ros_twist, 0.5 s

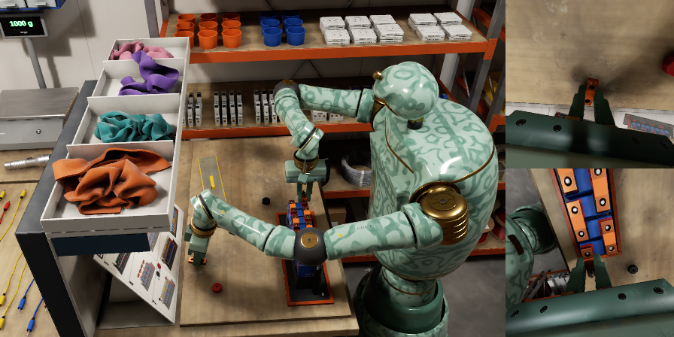R 362 -38 132, 0 1 -100, 100 -1 0, 15. L 678 93 32, 19 -4 -98, 20 98 0, 15. Base. Camera 558 1042 1077, -3 -79 -61, -100 6 -2

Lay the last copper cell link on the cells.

right_twist: {linear: {x: 0.001, y: 0.000, z: -0.003}, angular: {x: 0.00, y: 0.00, z: 0.00}}
right_gripper: {position: 0.030}
left_twist: {linear: {x: -0.025, y: 0.009, z: 0.045}, angular: {x: 0.00, y: 0.00, z: 0.11}}
left_gripper: {position: 0.008}
cmd_vel: {linear: {x: 0.000, y: 0.000}, angular: {z: 0.000}}
